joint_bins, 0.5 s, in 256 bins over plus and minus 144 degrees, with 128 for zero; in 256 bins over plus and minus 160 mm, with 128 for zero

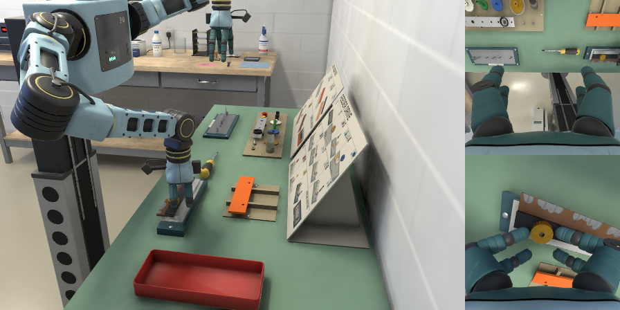R joints 60 62 -93 119 -118 72 132, 358 -226 43, -1 0 -100, -34 94 0, 32, tips 19 -24 109, 19 24 109, -19 23 109, -19 -24 109. L joints 113 59 -91 121 -70 100 -26, 381 199 355, 0 0 -100, 0 -100 0, 112, tips 19 66 131, 19 -66 131, -19 -66 131, -19 66 131. Torso joints 842. Base. Camera 638 -1050 577, -16 90 -41, 98 18 0

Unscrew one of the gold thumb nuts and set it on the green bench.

129 128 127 128 128 127 129 48 128 132 127 128 124 128 128 124 128 128 132 128 128 128 128 128 128 128 128 255 128 128 128 128 128 128 128 128 128 128 128 128 127 128 128 128
